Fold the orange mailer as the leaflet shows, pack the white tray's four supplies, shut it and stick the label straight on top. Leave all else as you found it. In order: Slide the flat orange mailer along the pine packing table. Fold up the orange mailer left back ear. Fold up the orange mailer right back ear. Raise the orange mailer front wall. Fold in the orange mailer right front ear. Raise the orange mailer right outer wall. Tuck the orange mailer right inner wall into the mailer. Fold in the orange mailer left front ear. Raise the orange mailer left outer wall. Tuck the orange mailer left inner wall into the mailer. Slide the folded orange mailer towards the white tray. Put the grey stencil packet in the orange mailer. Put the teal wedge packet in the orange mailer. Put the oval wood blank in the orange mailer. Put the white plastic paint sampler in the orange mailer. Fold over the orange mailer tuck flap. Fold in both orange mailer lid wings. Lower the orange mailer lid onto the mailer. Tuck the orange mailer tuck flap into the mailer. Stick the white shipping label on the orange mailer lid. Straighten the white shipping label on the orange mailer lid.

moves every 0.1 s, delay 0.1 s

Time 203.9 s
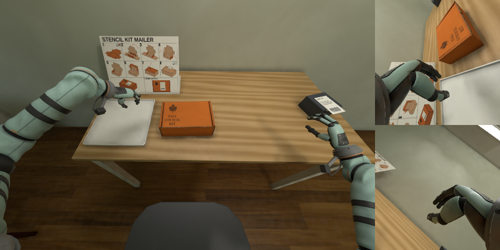C554 R616599325477547585488412545024t512521605i518558605m503557606e603608212 L437603354485596523415500447036t513485605i517437606m503437605e382573274 E500546

B501496500
B503487500
R502500499 B505475499
B507464498
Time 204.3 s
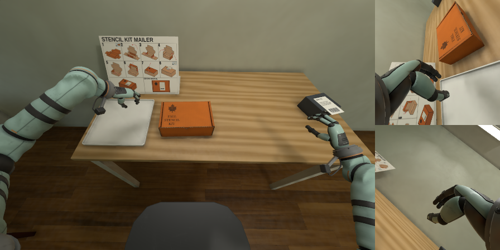C554 R617599325478547585488412545024t512521605i518558605m503557606e608608212 L438603354486596524415501447036t513485605i517437606m503437605e386573275 E500546

B509455498
B511447498
B513442498
B513439498
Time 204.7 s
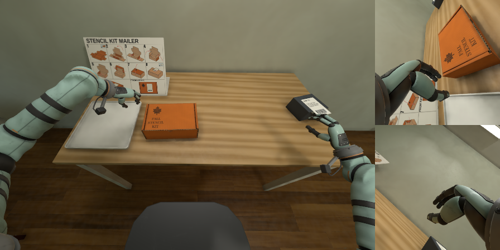C554 R617599325477547585488412545024t512521605i518558605m503557606e607608213 L438603354486596523415500447036t513485605i517437606m503437605e386573275 E500546

B513438498
B513439498
B512443497
B510450498
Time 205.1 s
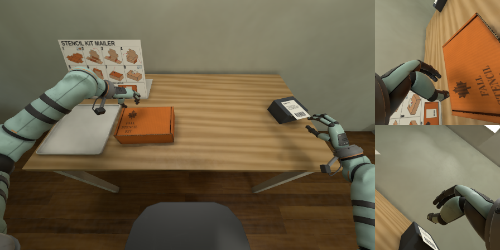C554 R616600325477547585488412545024t512521605i518558605m503557606e606608212 L437603354485596523415500447036t513485605i517437606m503437605e384573275 E500546

B509459499
B507468499
B504479499
B502491499
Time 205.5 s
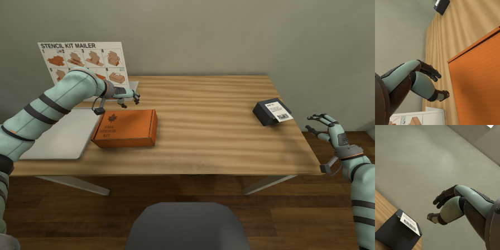C554 R616600325477547585488412545024t512521605i518558605m503557606e603608211 L436603354485596523415500447036t513485605i517437606m503437605e381573274 E500546

hold
hold
hold
hold
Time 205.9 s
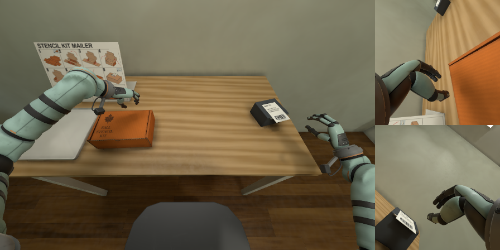C554 R616599325477547585488412545024t512521605i518558605m503557606e604608212 L437603354486596523415500447036t513485605i517437606m503437605e383573274 E500546

hold
hold
hold
hold
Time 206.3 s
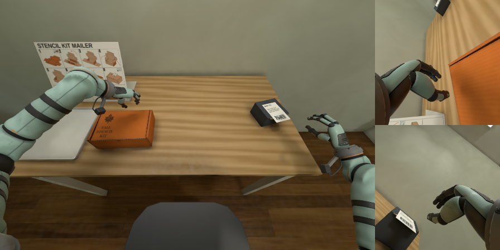C554 R616600325477547585488412545024t512521605i518558605m503557606e603608211 L437603354485596523415500447036t513485605i517437606m503437605e382573274 E500546

R495513505
R492528511
R492532517
R493527520
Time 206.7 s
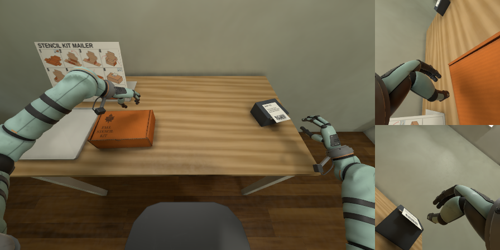C554 R614608329477547585488411545024t512521605i518558605m503557606e598613218 L437603354485596523415500447036t513485605i517437606m503437605e382573274 E500546

R495516515
R497505506
R499500501
R500499499500500499500
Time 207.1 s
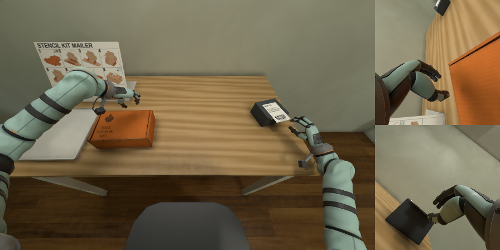C554 R613614334477547585488412545024t512521605i518558605m503557606e596615222 L437603354485596523415500447036t513485605i517437606m503437605e382573274 E500546

hold
R500498499
hold
hold
L500498499
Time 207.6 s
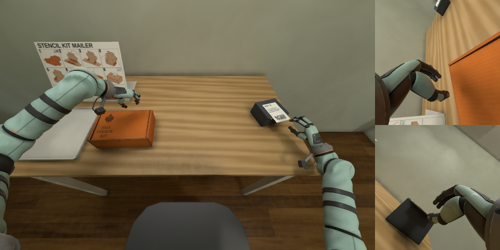C554 R613614334477547585487412545024t512521605i518558605m503557606e596614222 L437603354485596523415500447036t513485605i517437606m503437605e382573274 E500546

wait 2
R499505508
R498511516
R496508520500499501500
R495502520e502499519
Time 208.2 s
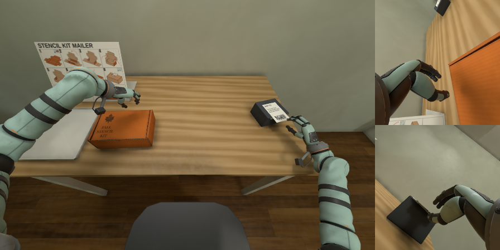C554 R612617339477547585488412545024t512521605i518558605m503557606e595615229 L437603354485596523415500447036t513485605i517437606m503437605e382573274 E500546

R496499512 L500498499
R498498503
hold
R500498499
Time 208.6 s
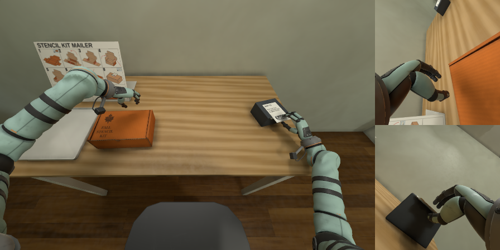C554 R611618343476547585488412545024t512521605i518558605m503557606e595615231 L437603354485596523415500447036t513485605i517437606m503437605e382573274 E500546

hold
hold
hold
R501498499
hold
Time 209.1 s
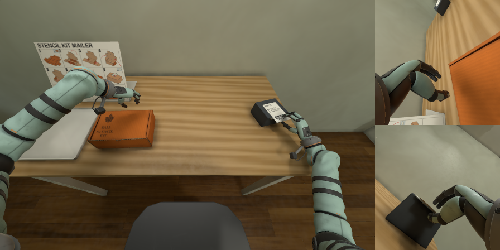C554 R611618344476547585488412545024t512521605i518558605m503557606e595615231 L437603354485596523415500447036t513485605i517437606m503437605e382573274 E500546

R500499499
hold
hold
Rt500506500i500496500m500494500
hold
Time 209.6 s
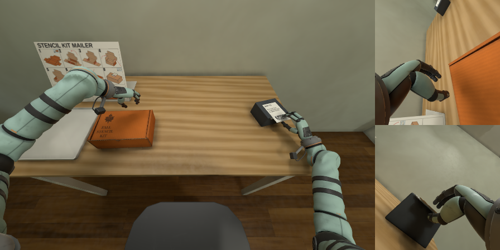C554 R611618344476547585488412545024t512521605i518558605m503557606e595615231 L437603354485596523415500447036t513485605i517437606m503437605e382573274 E500546

Ri500495500m500494500
Rt500505500i500495500m500494499
Rt500504500i500495500m500494500
Rt500504500i500495500m500494500
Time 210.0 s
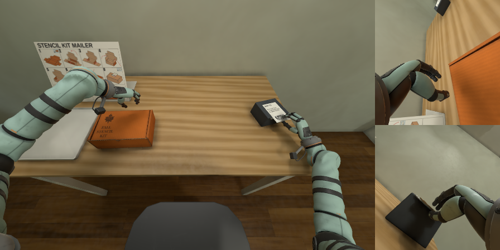C554 R611618344476547585488412545010t513528605i518552605m503550605e595615231 L437603354485596523415500447036t513485605i517437606m503437605e382573274 E500546

Rt500505500i500495500m500495500
Rt500505500i500495500m500495500
Rt500505500i500495500
Rt500500499i500495500m500499500
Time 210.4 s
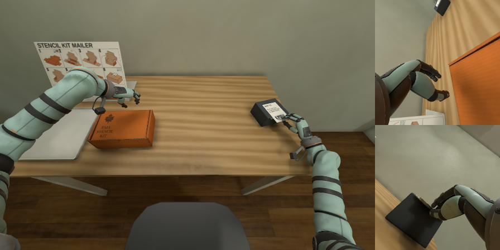C554 R611618344476547585488412545001t513532605i518546605m503545606e595615231 L437603354485596523415500447036t513485605i517437606m503437605e382573274 E500546

Rt501509497i500496498m501496498
Rt502517493i499492495m501493496
Rt503523490i499489493m501491495
hold
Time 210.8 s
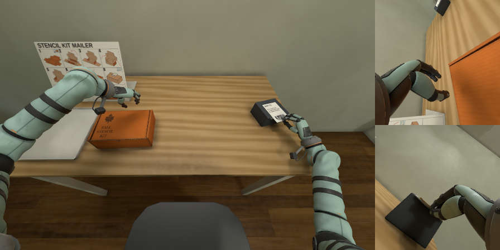C554 R611618344476546585488411545000t513534604i518544605m504545606e595615232 L437603354485596523415500447036t513485605i517437606m503437605e382573274 E500546

Rt502519491i499489495
Rm500490494
hold
hold
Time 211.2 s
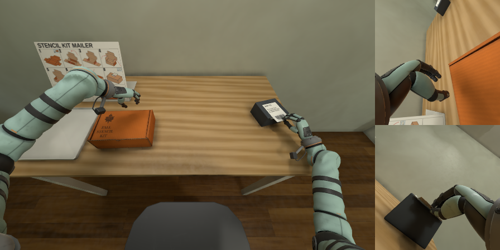C554 R611617344476546585488411545000t513535604i518544604m503545606e595615232 L437603354485596523415500447036t513485605i517437606m503437605e382573274 E500546

hold
hold
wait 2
R500497500
R500491501
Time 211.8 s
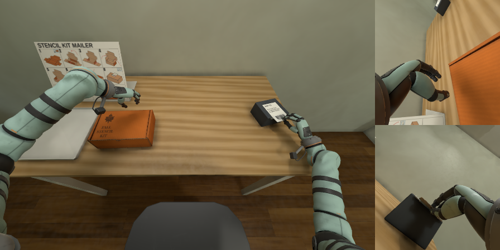C554 R611617344476546585488411545000t512535604i518543604m501545605e596615232 L437603354486596523415500447036t513485605i517437606m503437605e382573274 E500546

R500486501
R500484501
R500483500
R499483500
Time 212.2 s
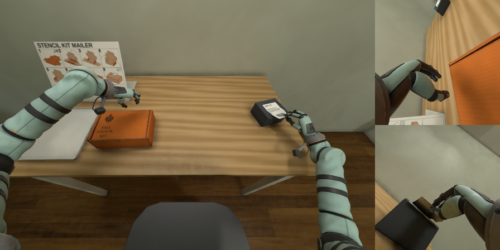C554 R611611345476547585488412545000t513536603i518544604m501543604e598613231 L437603354485596523415500447036t513485605i517437606m503437605e382573274 E500546

R499484500
R500484500t500510496i499492497m502494497
R500481499
R500477498
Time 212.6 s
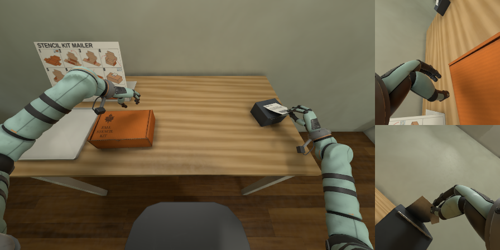C554 R611604345476547585488412545000t513536603i518544605m502543604e602611230 L437603354485596523415500447036t513485605i517437606m503437605e382573274 E500546

R500475498m502494497
R500474498e517486497
R500474499
R500475499
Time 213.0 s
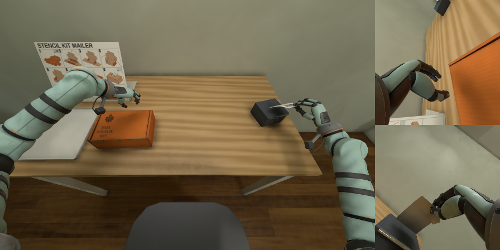C554 R611594345476547585488412545000t514536603i519544605m503542605e609605228 L437603354485596523415500447036t513485605i517437606m503437605e382573274 E500546

R500480498 L500499499
R500489498
hold
hold
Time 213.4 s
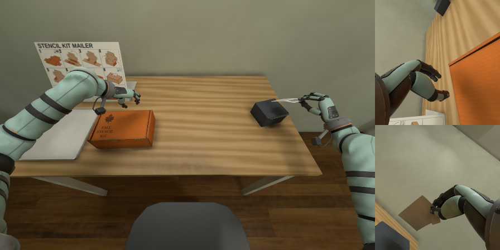C554 R611589344476547585488412545000t514536603i519544605m503542605e612602227 L437603354485596523415500447036t513485605i517437606m503437605e382573274 E500546

hold
B498504497
B495513493
R497497498 B491522488
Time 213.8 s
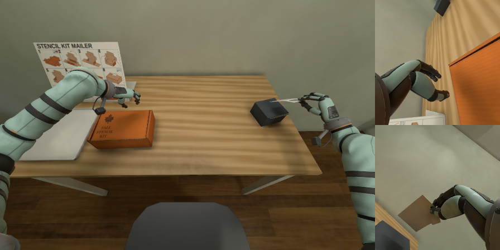C554 R611590344476547585488412545000t514535603i519544605m503542605e610602227 L437603354485596523415500447036t513485605i517437606m503437605e380573273 E500546

B488530484
B485538479
B483546475
B481552472
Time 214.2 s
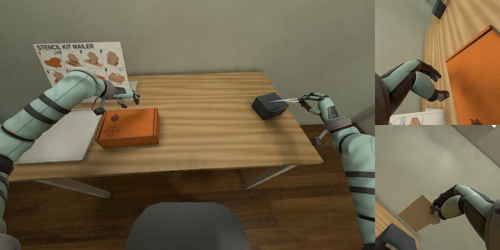C554 R610589344476547585488412545000t514535603i519544605m503542605e611602227 L437603354485596523415500447036t513485605i517437606m503437605e381573274 E500546

B479556470
B477560468
Rt498511496i498491496m500495498 B476562466
B476563466
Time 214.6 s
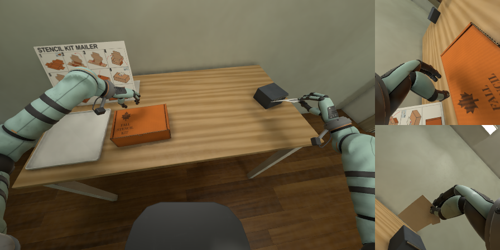C554 R611589344476547585488412545000t514535604i518544605m503543605e612603227 L437603354485596523415500447036t513485605i517437606m503437605e382573274 E500546

B477562466
B478561467
Ri500492496m501494496 B478558469
B480553471
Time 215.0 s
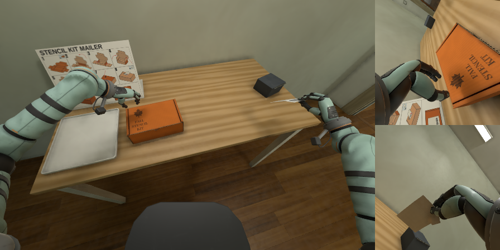C554 R611589345476547585488412545000t513535604i517544605m503543605e612603228 L438603354486596523415500447036t513485605i517437606m503437605e383573275 E500546

B482547474
B484540478
B487532482
B491525487
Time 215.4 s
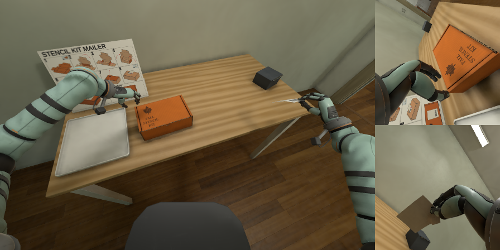C554 R611588345476547585488412545000t513536604i518544604m503543605e613603228 L438603354486596524415501447036t513485605i517437606m503437605e383573275 E500546

B494516492
hold
hold
hold
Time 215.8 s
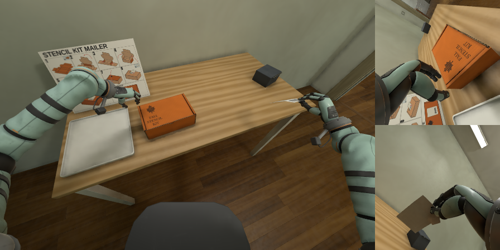C554 R611589345476547585488412545000t513536604i518544604m503543605e613603228 L438603354486596523415500447036t513485605i517437606m503437605e383573275 E500546

hold
hold
hold
hold
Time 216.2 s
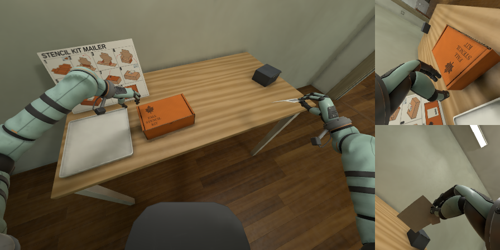C554 R611589344476547585488412545000t513536604i518544604m503543605e612603227 L437603354485596523415500447036t513485605i517437606m503437605e382573274 E500546

hold
hold
R477498501500499500500 L495499492
R453498503 L490499487500499500500
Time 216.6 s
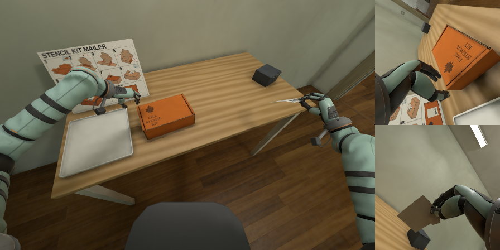C554 R607589345476547585488412545000t513536604i518544604m503543605e612603227 L436603353485596523415500447036t513485605i517437606m503437605e381573273 E500546

R445497503500499500500t498512495i499491496 L492499490
R444497503500498500500t498514494i499490495m501493496
R445498504t498516493i499488495e523472517 L500499499
R446498504501498500500t499517492i499488494m501492495e522469526
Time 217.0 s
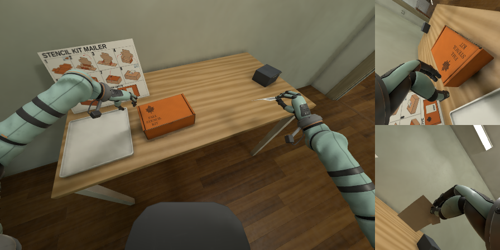C554 R583588347474546585487411545000t513536604i517544604m502542605e619595231 L435603351485596523416500446036t513485605i517437606m503437605e380572271 E500546

R446499504500498500500e514476532
R446498503500498500500e503487535
R446498503499498499500e495497536
R445498503499497499500
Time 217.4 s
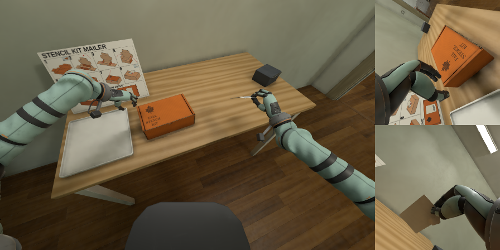C554 R559589349473547584486411544000t512536603i514544604m501542604e621589245 L435603351485596523416500446036t513485605i517437606m503437605e379572271 E500546

R445498503
R446497503500498500500
R446497504500498500500e470516533
R446498504500497500500t499516493i502487494e466517531
